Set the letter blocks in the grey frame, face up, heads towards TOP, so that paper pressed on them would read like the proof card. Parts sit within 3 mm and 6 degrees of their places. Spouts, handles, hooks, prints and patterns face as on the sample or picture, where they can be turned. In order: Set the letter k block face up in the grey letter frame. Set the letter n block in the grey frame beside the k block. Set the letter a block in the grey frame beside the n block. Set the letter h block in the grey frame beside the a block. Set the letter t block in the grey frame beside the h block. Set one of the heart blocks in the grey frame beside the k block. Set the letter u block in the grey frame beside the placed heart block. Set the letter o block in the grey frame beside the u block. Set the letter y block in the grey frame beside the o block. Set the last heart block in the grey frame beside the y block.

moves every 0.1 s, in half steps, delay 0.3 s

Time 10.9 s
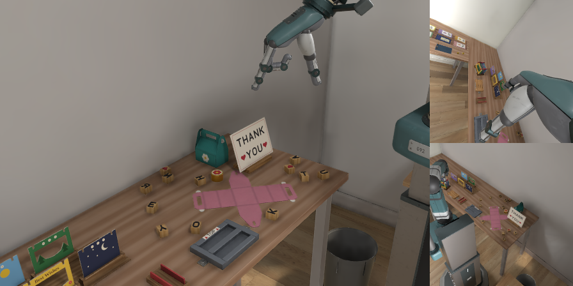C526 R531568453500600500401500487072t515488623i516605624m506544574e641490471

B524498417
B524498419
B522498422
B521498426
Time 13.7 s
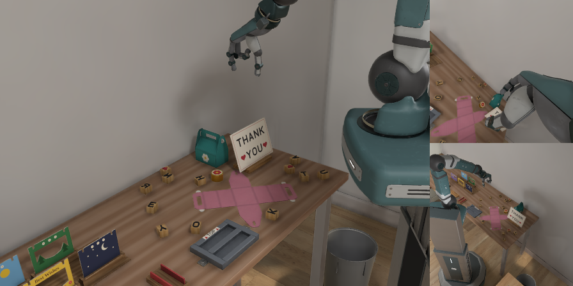C526 R517589537503600503424500565038t515510624i516582625m506544574e593488468

R526624509506496495500t500500499i500497500
R527624501506494495500t500503500i500496500m500500497
R526622491507492496500t500501500i500499500m500499500
R525622484507492496500i499501500m500500501
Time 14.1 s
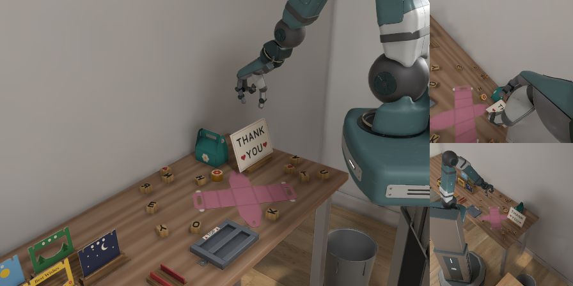C526 R522615543506599508424499565027t515517624i516575625m506544574e577490485

R528624474506490495500
R530622467506488495500
R530622458506488495500
R528620455507488496500
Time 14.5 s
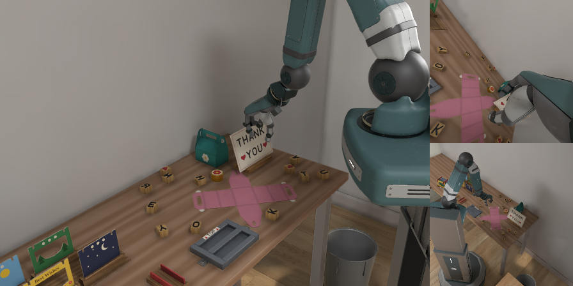C526 R528642541509599513421499561024t515519624i516573625m506543574e560503507

R523614459506488498500
R518602469505490496500
R512576480
R507548489
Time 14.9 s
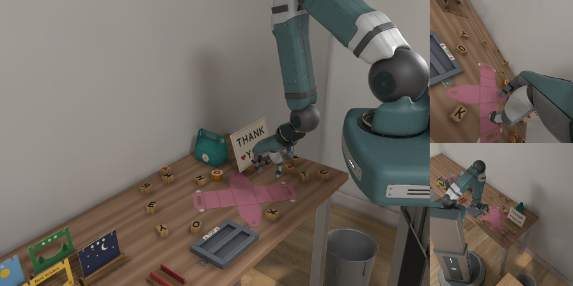C526 R534668534511598518416500554025t515519624i515574625m506544574e543529525

R502522496500500500500
hold
hold
hold
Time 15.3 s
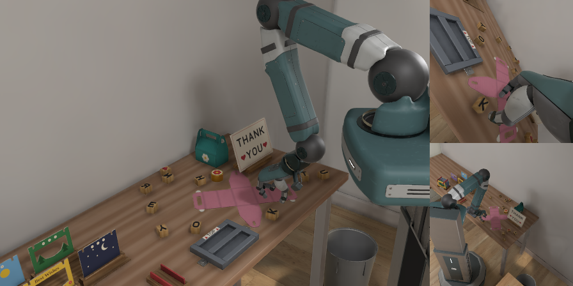C526 R537684529512597521413500550025t515519624i515574625m506544574e536550531

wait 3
R499504498500498500500t500499500i500502500
R497512497
R498522494502496499500i500501500
R496528493502494499500t500501500i500499500
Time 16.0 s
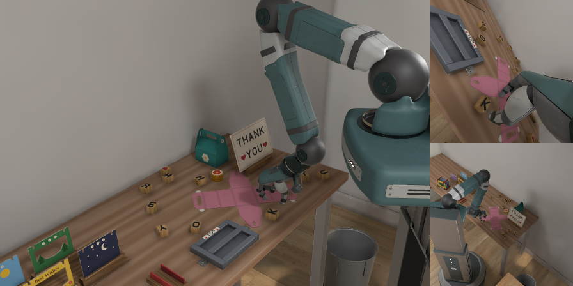C526 R537685529512597521413500550025t515519624i515574625m506544574e535551531

R496532493503494500500
R498532494t500506500i500494500
R499524498t500501500i500499500
R500516500t500504500i500496500m500500498
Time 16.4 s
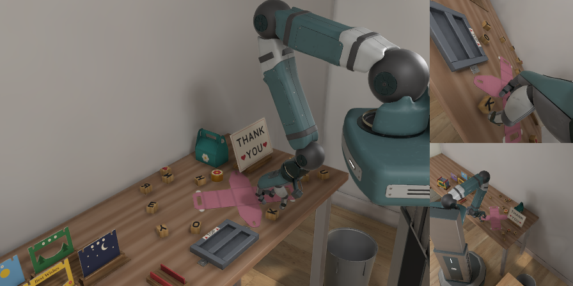C526 R536689528512597522412500547026t515519624i515575625m506544574e534556531

R500508500t500504500i500495500m500499500
Rm500500501
Rt500504500i500495500m500500501
Rt500501500i500498500
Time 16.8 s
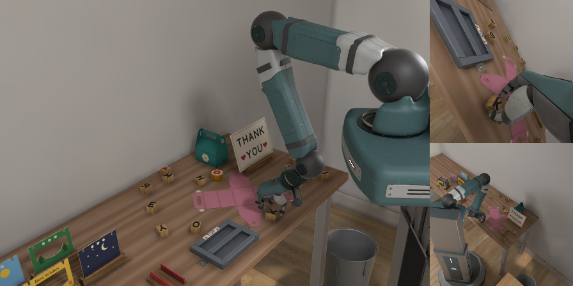C526 R536694528512597523411500546021t515522624i515572625m506544574e532562532

Rt500503499i500496499m500500498
R501500502494510502500m500500497
R500502503485522507500t500505499i500495499m500500497
R501502504477540517500m500500497
R504500507473554523500m500500497
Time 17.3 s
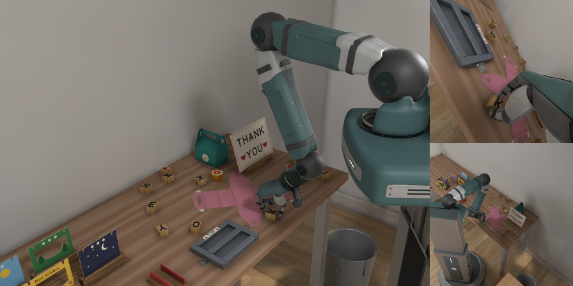C526 R536695527511597523411500546016t515525624i515568626m506543574e532562532

R507500508469562529500
R507502505473564533500
R508504503476562536500
R510504502480560538500
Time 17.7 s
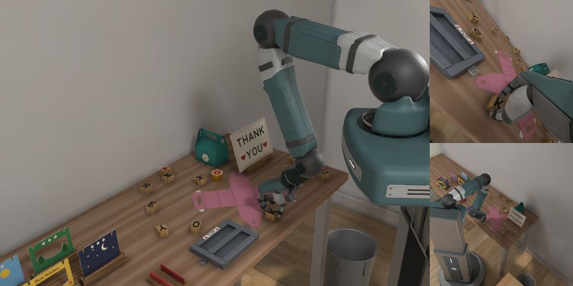C526 R536695528504600506427499568016t514525624i515568625m506543570e535561533

R510504499485556541500
R510506499490550543500
R509506498494544542500
R509506498497538542500
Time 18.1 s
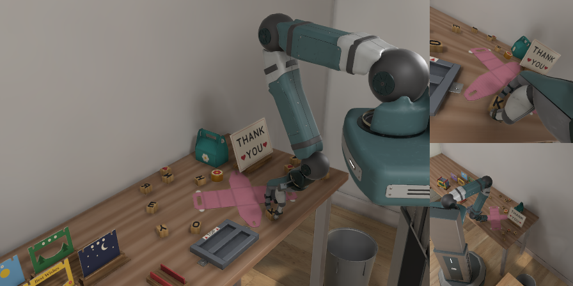C526 R536695528478597491464500593015t514525624i515568625m506543569e538565537

R506506498499528533500
R504504499501516523500
R502502499502508511500
R502500499
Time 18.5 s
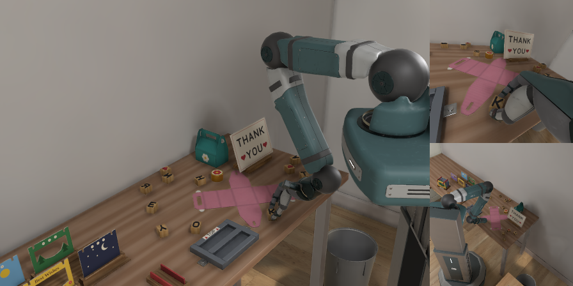C526 R537695528447585498497500600016t515525624i515568625m506543569e540578539

R500488500
R499470498500498497500
R492442497501488489500
R484424493502476477500
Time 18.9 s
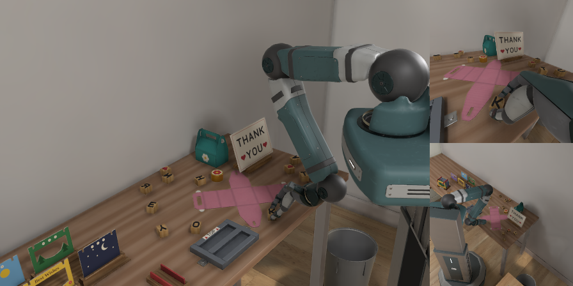C526 R537695528439579503505500600016t515525624i515568625m506543569e540584539

R468430488502458462500
R459448483502442451500
R452470478503430445500
R449486475504422444500
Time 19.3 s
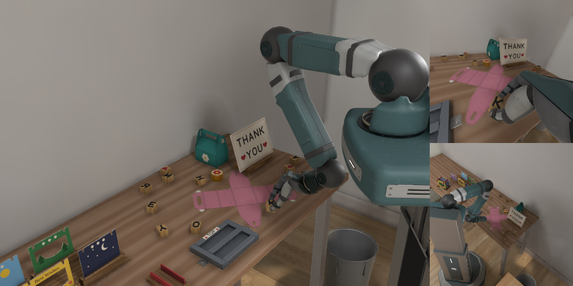C526 R536687527443582500499499600016t515525624i515568626m506543569e539569538

R450496472504418446500
R450500472501416449500
R450500469501414452500
R450500469501412455500
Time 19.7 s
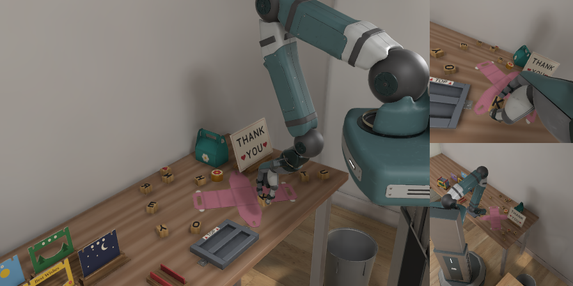C526 R530678523480597485457505590016t515525624i515568626m506543569e534541526

R450502466498410457500
R453502464496408459500
R456502464493410461500
R459504464492410462500
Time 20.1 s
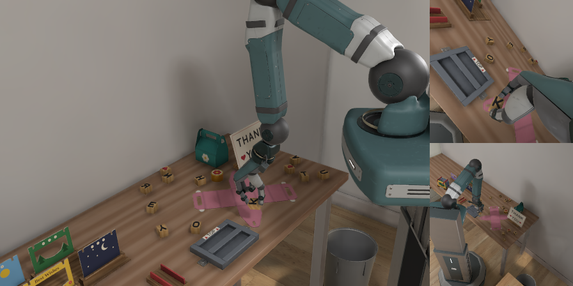C526 R521678517524596490418526550016t515525624i515568626m506543569e530531513

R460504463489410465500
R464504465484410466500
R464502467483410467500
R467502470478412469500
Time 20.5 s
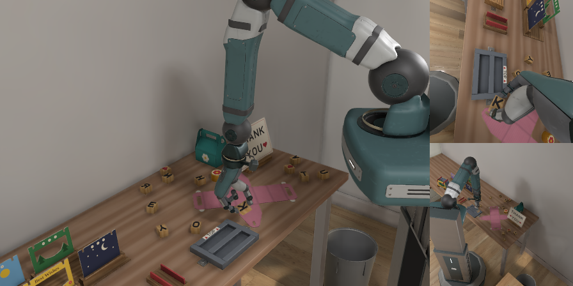C526 R512678511553583517418555483016t515525624i515568626m506543569e523532503

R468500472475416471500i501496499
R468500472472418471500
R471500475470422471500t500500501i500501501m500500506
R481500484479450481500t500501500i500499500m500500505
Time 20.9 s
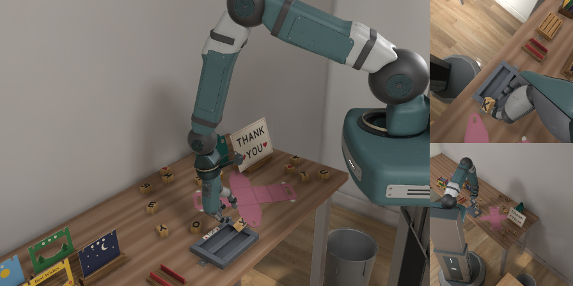C526 R505678505553575540455565439012t515528624i515565625m506543569e516539494

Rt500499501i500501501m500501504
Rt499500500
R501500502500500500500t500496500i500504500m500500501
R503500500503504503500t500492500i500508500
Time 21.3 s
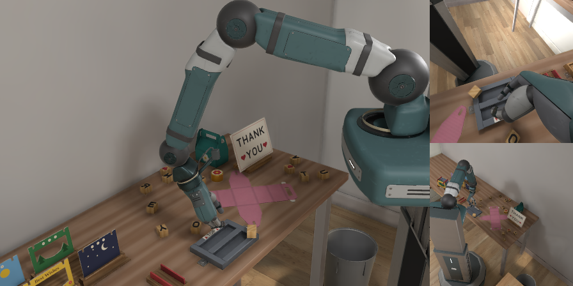C526 R498678500541575553511553416010t515529624i516564625m506543572e511548488

R506500500508514509500i499507500
R514498504515528521500
R523498509520544533500
R530498511522558541500
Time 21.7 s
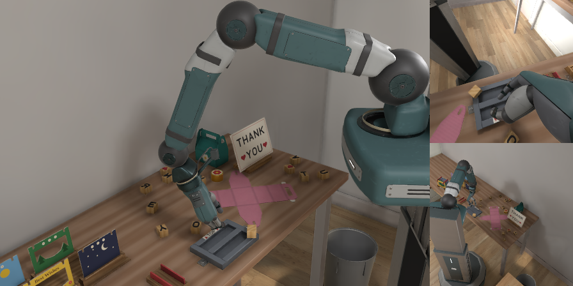C526 R498678499540575553513552416015t515526624i516568625m506543574e511548488

R533498511522566547500
R533498511517568551500
R534498513513570552500
R534496513509572553500
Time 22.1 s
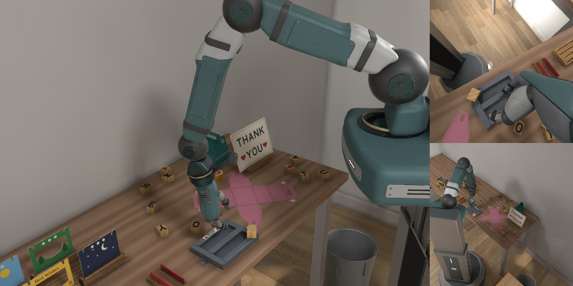C526 R502678501539577551476562425022t515521624i515572626m506543574e515538490

R534496513504572554500
R534498513501570557500
R537498513497566558500
R534502513496556551500
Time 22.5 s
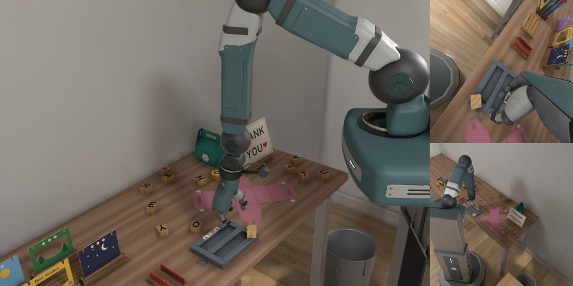C526 R508678502534584542429552453022t515521624i515572626m506543574e521531494

R528508511495542541500
R515516508497526527500
R507522505499512514500
R501518502
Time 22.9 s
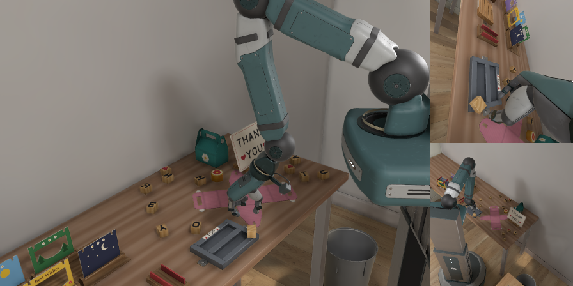C526 R515678504515595527401517497022t515521624i515572626m506543574e520537502

hold
R500502500500500500500
hold
hold
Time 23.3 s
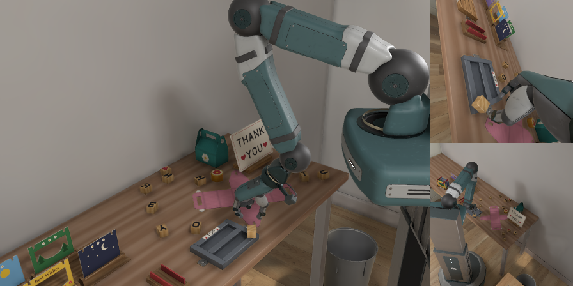C526 R518682505503597524401500514022t515521624i515572626m506543574e518547506

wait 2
R500504497
R502510493500498500500
R504516489502496499500
R504520486503494500500
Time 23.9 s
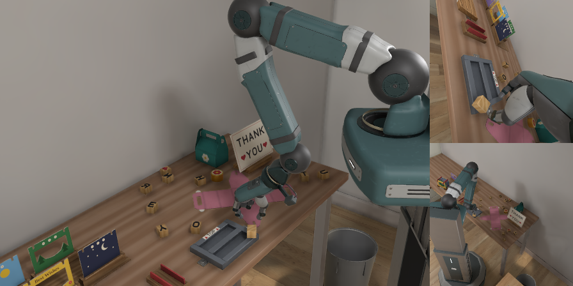C526 R518682505503597524401500514022t515521624i515572626m506543574e518547506

R502524487501494502500
R502524490
R500524494500498500500
R499522498t500506500i500494500
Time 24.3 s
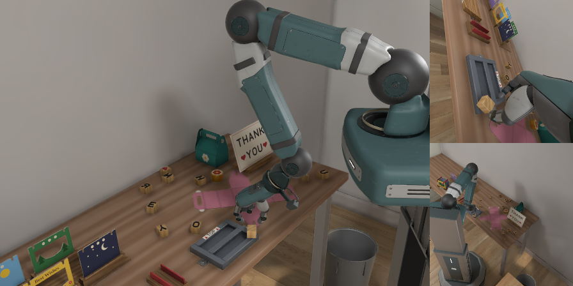C526 R519685503503597525401500511022t515521624i515572626m506543574e516551505

R500518500t500511500
R500512500i500494500
Rt500504500i500494500
Rt500500499i500497499
